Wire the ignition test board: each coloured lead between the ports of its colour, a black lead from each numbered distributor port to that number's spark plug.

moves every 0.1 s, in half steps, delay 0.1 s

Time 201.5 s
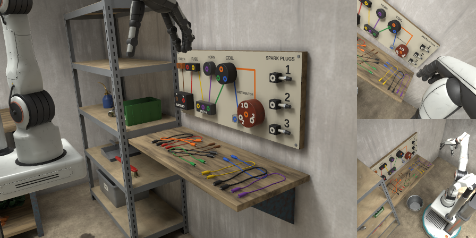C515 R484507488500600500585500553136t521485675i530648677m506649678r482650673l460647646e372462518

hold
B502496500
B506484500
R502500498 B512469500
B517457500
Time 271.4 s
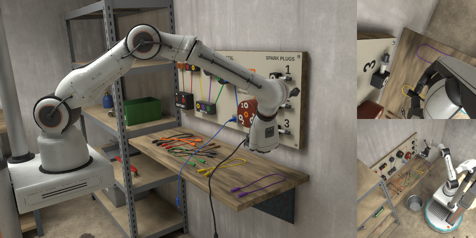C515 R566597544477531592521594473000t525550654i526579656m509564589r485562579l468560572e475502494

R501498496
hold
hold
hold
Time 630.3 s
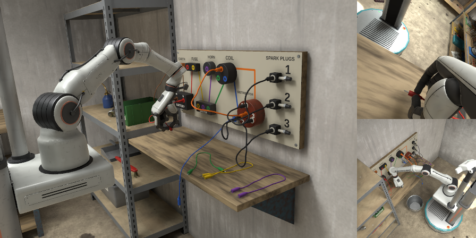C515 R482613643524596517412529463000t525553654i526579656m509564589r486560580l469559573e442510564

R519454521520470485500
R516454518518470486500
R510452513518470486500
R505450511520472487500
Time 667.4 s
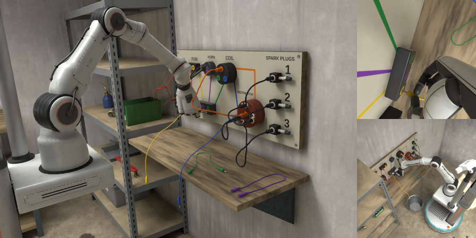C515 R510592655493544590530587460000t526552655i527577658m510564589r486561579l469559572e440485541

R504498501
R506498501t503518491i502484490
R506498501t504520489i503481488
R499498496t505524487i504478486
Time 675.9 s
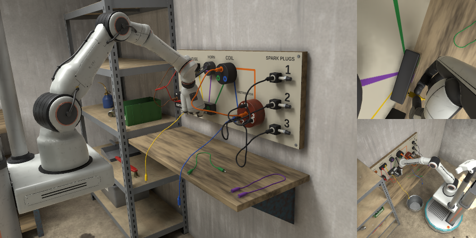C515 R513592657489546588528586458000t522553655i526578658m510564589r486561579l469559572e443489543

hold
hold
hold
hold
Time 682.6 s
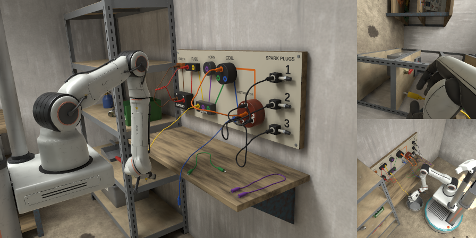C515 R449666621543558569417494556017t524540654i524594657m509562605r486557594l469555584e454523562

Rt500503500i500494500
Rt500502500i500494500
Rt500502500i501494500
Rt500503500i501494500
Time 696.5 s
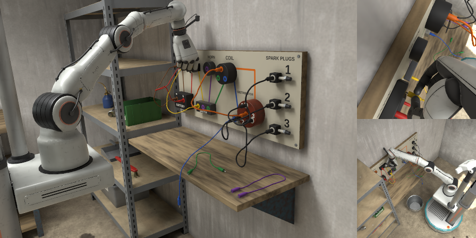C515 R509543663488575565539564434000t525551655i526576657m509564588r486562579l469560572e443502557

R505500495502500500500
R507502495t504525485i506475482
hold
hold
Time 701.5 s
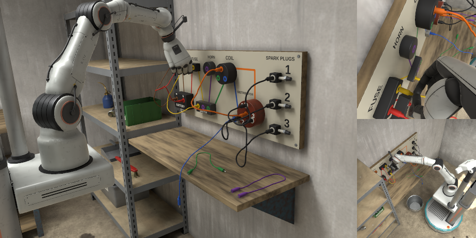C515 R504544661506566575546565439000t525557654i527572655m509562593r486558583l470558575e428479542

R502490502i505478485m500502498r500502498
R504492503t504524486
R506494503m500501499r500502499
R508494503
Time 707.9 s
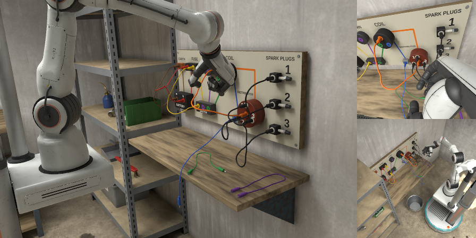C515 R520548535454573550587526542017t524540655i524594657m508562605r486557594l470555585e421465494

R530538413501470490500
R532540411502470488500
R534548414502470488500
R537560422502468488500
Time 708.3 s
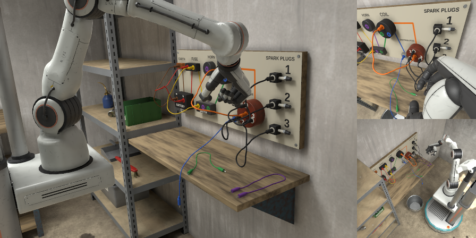C515 R527557516451577540577518561017t524540655i524594657m508562605r486557594l470555585e437470488

R538574439502468488500
R543588451500468488500
R542592461500470488500
R543594465502470488500
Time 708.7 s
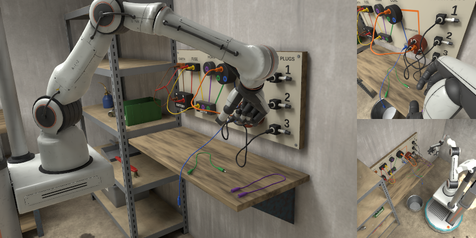C515 R536573503449581529562511578017t524540655i524594657m508562605r486557594l470555585e455483481

R543594467502470486500
R542596469500470486500
R541598477500468486500
R540598489502468486500
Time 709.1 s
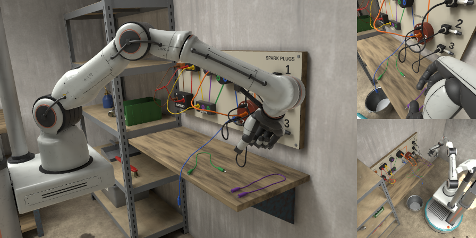C515 R545594496452586518543505590017t524540655i524594657m508562605r486557594l470555585e471501476

R536602503502468486500
R533602512500470486500
R526594516500474488500
R519584511501478490500
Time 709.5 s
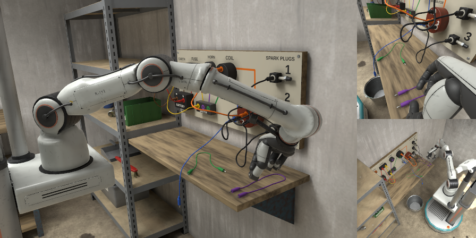C515 R553616496456589508521501598017t524540655i524594657m508562605r486557594l470555585e483524477

R511570508501486492500
R506554503501494494500
R502528500
hold
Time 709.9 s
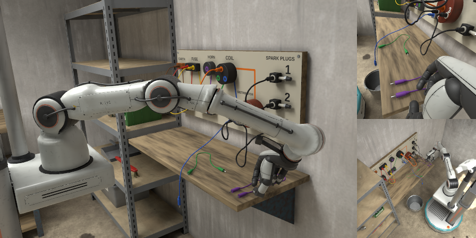C515 R556630498459591505511499599017t524540655i524594657m508562605r486557594l470555585e487539478

hold
hold
hold
hold
R496500499500498500500
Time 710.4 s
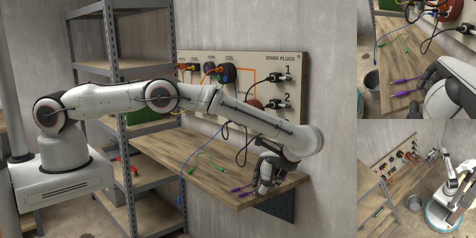C515 R556630498460591505512499599017t524540655i524594657m508562605r486557594l470555585e487539478

R492500499
R490502501500498500500
R488500500
R488500502500498502500
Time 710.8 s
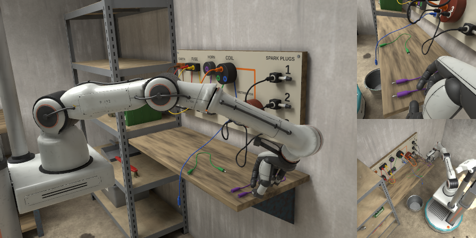C515 R555630498460591505510499599017t524540655i524594657m508562605r486557594l470555585e487538479

R488502500
R488502500500498500500
R488500500500496500500
R488500502
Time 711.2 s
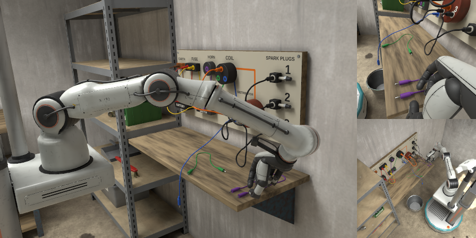C515 R552631499459591504509500600017t524540655i524594657m508562605r486557594l470555585e486535479

R488502502
R488502500500498500500
R488502500
R490502501500498502500
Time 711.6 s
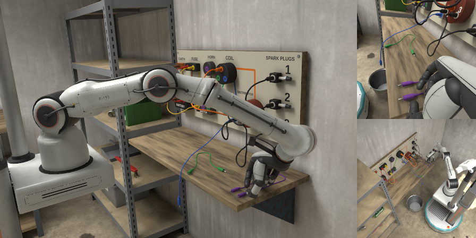C515 R550631499459591503507500600017t524540655i524594657m508562605r486557594l470555585e486532480

R490502501500498502500
R490504501500498500500
R490506499500498500500
R490508499500496500500
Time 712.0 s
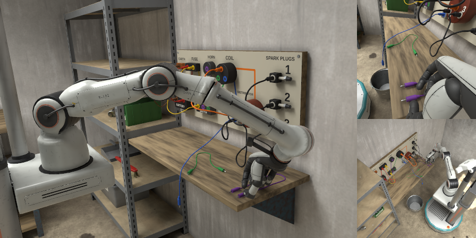C515 R548632500459591502506501600017t524540655i524594657m508562605r486557594l470555585e485530480

R492510499
R494510497
R496510497
R498510498
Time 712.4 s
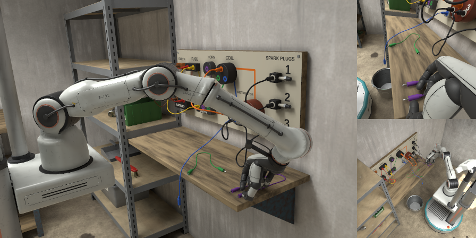C515 R547634500458591501504501600017t524540655i524594657m508562605r486557594l470555585e486530480

R498512498
R498512498
R498512498
R498500498
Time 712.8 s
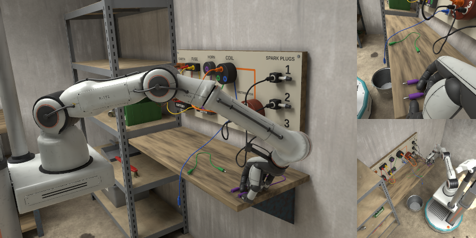C515 R546636500458591501504501600017t525540655i524594656m508562605r486557594l470555585e486532480

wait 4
Ri500499500
Rt500501500
Rt500505500i501495500
hold
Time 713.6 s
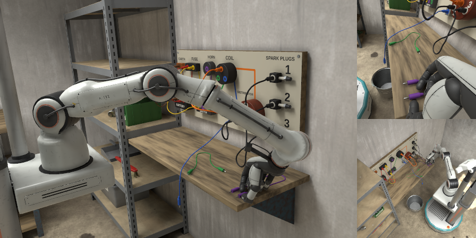C515 R546636500458591501504501600016t525540655i524593657m508562605r486557594l470555585e486531480

Ri501495500
Rt500502500i500495500
Ri500495500
Rt500502500i500495500
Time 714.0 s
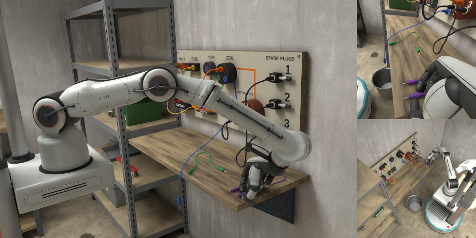C515 R546636500458591501504501600008t525545655i525587657m508562605r486557594l470555585e486531480

Rt500503500i501495500
R498502498t500504500i501495500
Rt500504500i501494500
Rt499504500i500494500
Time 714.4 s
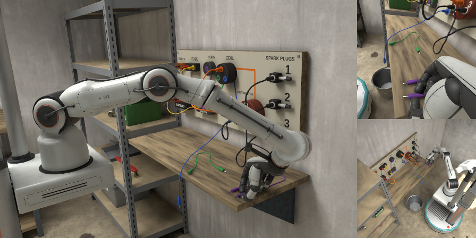C515 R546636500458591501504501600002t525548655i526582657m509562605r486557594l470555585e486531480

Rt500500499i500498499
R498504498t501510495i502490494m500500497r500500498l500501498
Rt502519490i503482488m500500495r500500496l501500496
Rt503524487i504478485r500500496l501501496
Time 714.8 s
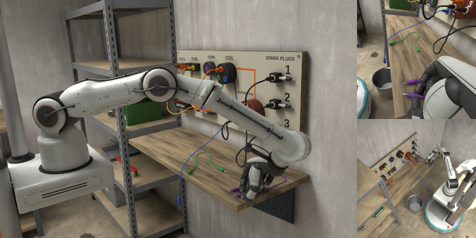C515 R546636500458591501504501600000t525550654i527578656m509562604r486557593l470556584e486532480

R498500500t502519490i502484490m500500495r500500496l501501496
Rt502521489i499482490m501500496r500500496l501501496
R498502498t503519491i503483491m501500496r500500496
Rt502514494i503487494m500500496r500501496l500501497
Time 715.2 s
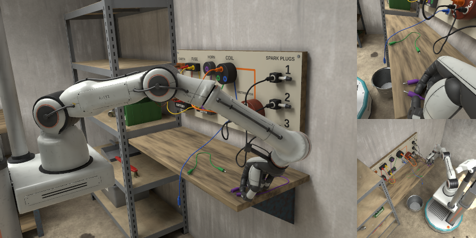C515 R546636500458591501504501600000t525551654i526577656m509562598r486557587l470557578e486531480

Rt502513494i502489494m500500496r499501496l500501497
Rt502515493i503486493m500500496r499501496l500501497
Rt502518491i502484490m500500496r499501496l500501497
Rt503521489i503481488m500501496
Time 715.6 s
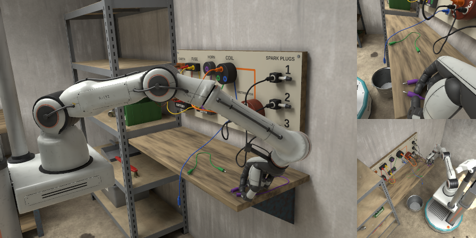C515 R546636500459591501504501600000t525551654i529577656m509562593r486558583l470558575e486531480

Rt503523487i502479486r500502498l500501498
Rt504525486i504478485m500502498l500501499
R498500498i505478486r500502499
R498486498i505478486r499502499
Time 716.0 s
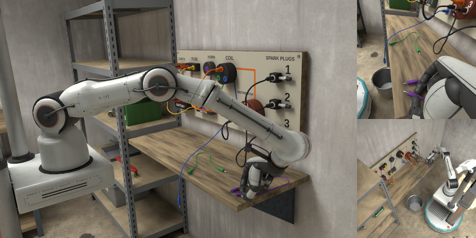C515 R546636500459591501504501600000t525552654i526577656m509564589r486559580l469559572e486531480

R498466498t504524487
R497440496500502500500t503520490i504482489m500500499r499502498l500501499
R493422493500504502500t502516492i503485492m500501497r500501497l500501498
R485406490499510504500t501512494i502489494r500502497
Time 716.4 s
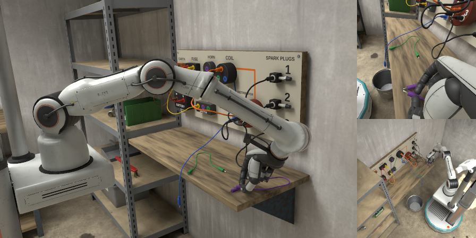C515 R546627500459591501505501600000t525552654i526577656m509564588r485561579l468560572e484526480

R476398487499518504500t502514493i503487493m500500499r500501499l501500500
R470392486499524506500t502516492i503485491m500499502r500500501l501499501
R467392490499528508500t503519490i504482489
R469392494497528508500t503522488i503480487
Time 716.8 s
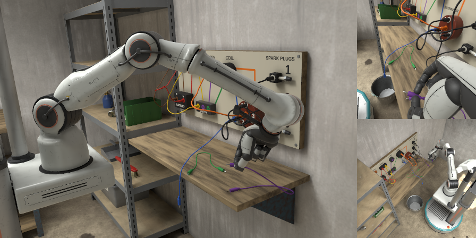C515 R540605498457590506519502598000t525552654i527577656m509564587r486562578l468560571e476507479

R470392496497526508500t504524486i505478485
R470390498497528508500
R470392496499528508500i505477485
R467394502499528508500
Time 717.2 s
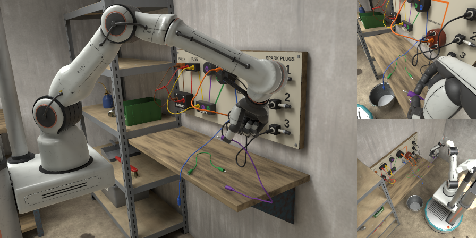C515 R533581498455588513539506592000t525552654i526577656m509564588r486561579l469560571e462489480

R467396506497528508500
R462396513497528508500
R459402521499526508500
R456406528499526508500
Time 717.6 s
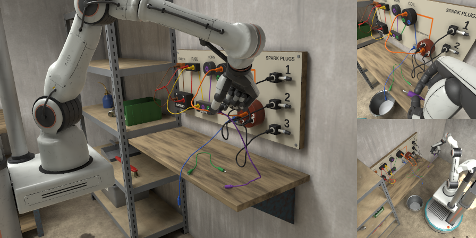C515 R526559501455587521558510581000t525552654i526577656m509564588r486561579l469560571e445475483

R451404532497526508500
R451406534497526508500
R453406532497526508500
R451410534499526508500
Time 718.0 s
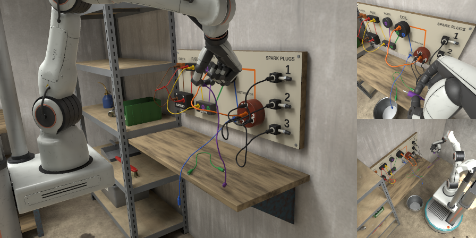C515 R515538509456585528572515567000t525552654i526577656m509564588r486561579l469560571e426466489

R448412539499528508500
R447436549497528508500
R445462561497526506500
R445488567497524506500
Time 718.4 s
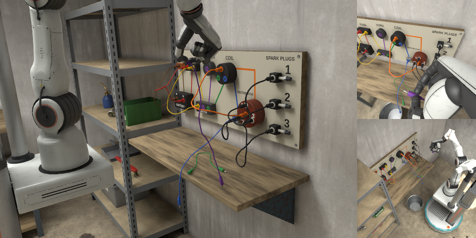C515 R504522520459584536584520550000t525552654i526577656m509564588r486561579l469560571e406462495

R444502571499524506500
R448508570499522506500
R453508564497520504500
R454508560497520504500
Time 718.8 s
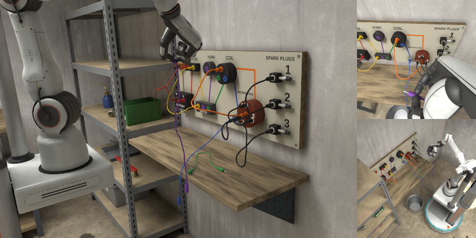C515 R493523536462583541591524534000t525552654i526577656m509564588r486561579l469560571e387463498

R456508557499518504500
R461508553500518502500
R461508553500518502500
R461506547500516502500
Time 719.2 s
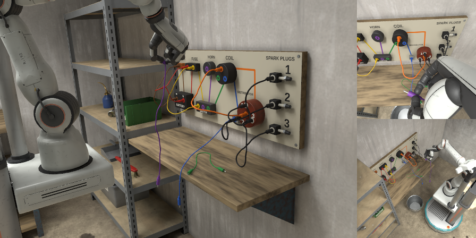C515 R484525549466583545594527521000t525552654i526577656m509564588r486561579l469560571e373466494

R466506546499514504500
R468508544497514504500
R470510542498514502500
R470514540500514502500
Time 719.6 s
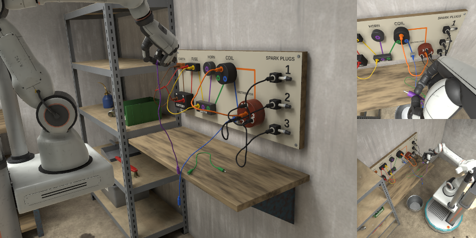C515 R477526560469583547595530510000t525552654i526577656m509564588r486561579l469560571e368469486

R473518537499514504500
R475526535499514504500
R477532533500514502500
R479536534500514502500
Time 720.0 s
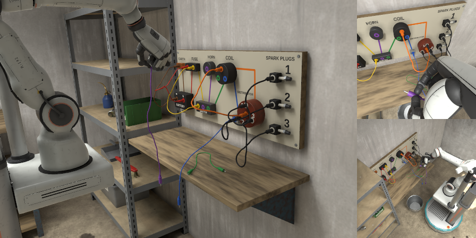C515 R471531569473583549595532499000t525552654i526577656m509564588r486561579l469560571e368471478

R482540532499514504500
R484542532499516504500
R484544532500516502500
R482544532500514502500
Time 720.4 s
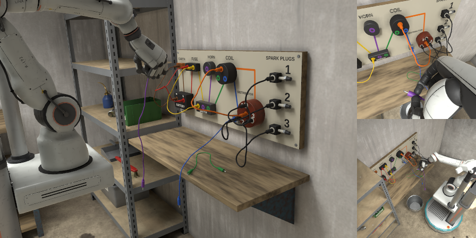C515 R467540577476583551593534488000t525552654i526577656m509564588r486561579l469560571e373470473

R482544532499514504500
R482542532499514504500
R482544532499516504500
R482544532499516504500
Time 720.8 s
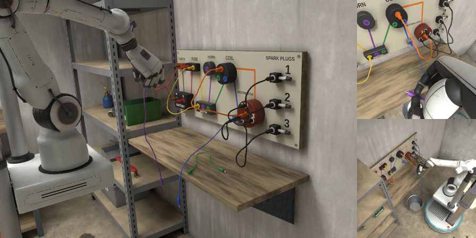C515 R464550585480583552591536478000t525552654i526577656m509564588r486561579l469560571e380468472

R481548536499516504500
R481548538500516502500
R481550538497518504500
R490554543497520504500
